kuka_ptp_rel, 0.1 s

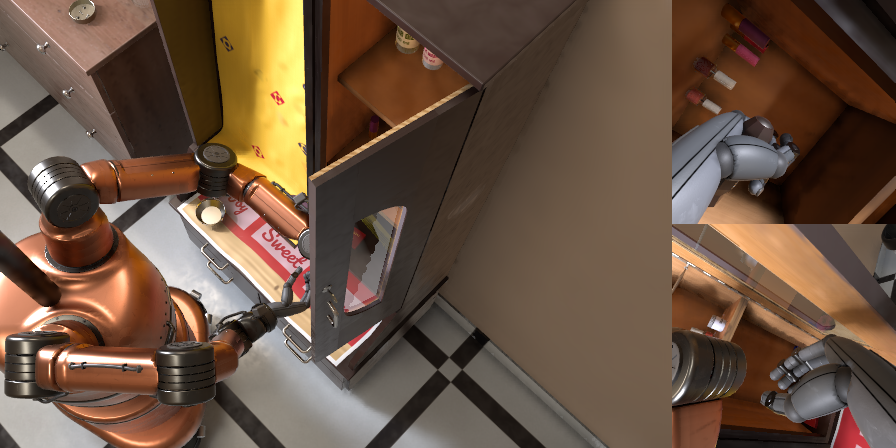R joints 0 59 4 121 148 63 -84, 512 58 914, 28 96 8, 86 -21 -46, 13, tips 12 27 104, 18 52 105, 3 52 105, -11 53 103. L joints 34 103 86 78 -57 -89 81, 645 236 1110, 26 28 92, -60 -70 38, 0, tips 26 -54 88, 19 -33 58, 5 -30 57, -6 -23 65. Torso joints 89. Camera 537 -464 2425, 3 39 -92, 100 -1 3

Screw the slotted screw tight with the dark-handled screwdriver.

L: PTP_REL {A1 -0.61, A2 -0.51, A3 -2.21, A4 -3.72, A5 -4.52, A6 -0.75, A7 4.14}
